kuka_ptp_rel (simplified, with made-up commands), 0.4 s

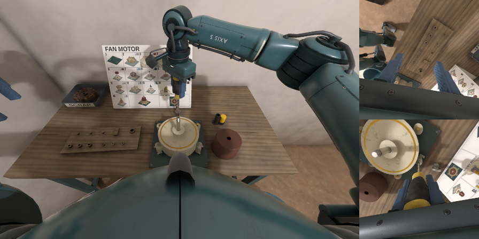R joints 94 10 -84 77 -87 98 116, 488 5 197, -1 0 -100, 75 66 -1, 29. L joints 135 86 -103 119 -71 115 -33, 311 390 298, 1 0 -100, 94 34 1, 62. Torso joints 389. Base. Head 0 50. Camera 106 0 492, 64 0 -77, 0 -100 0

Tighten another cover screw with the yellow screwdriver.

R: PTP_REL {A1 -0.16, A2 -1.04, A3 0.27, A4 -1.27, A5 -0.25, A6 0.89, A7 -49.82}
R: GRIP(0.4)
